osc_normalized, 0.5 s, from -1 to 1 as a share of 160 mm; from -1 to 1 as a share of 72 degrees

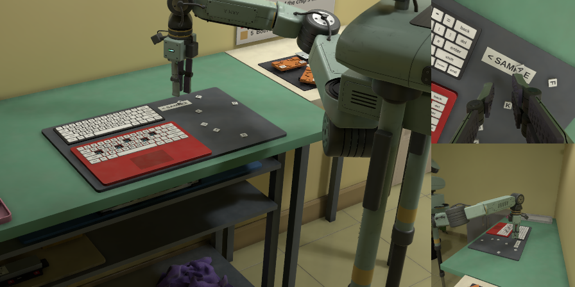R 755 -101 72, 0 0 -100, 5 -100 0, 24. Base. Camera -258 1358 877, 46 -75 -48, -84 -54 3

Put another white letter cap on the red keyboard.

[-0.025, -0.507, -0.155, -0.003, -0.003, 0.100, 0.60, 0.000, 0.000, 0.000]
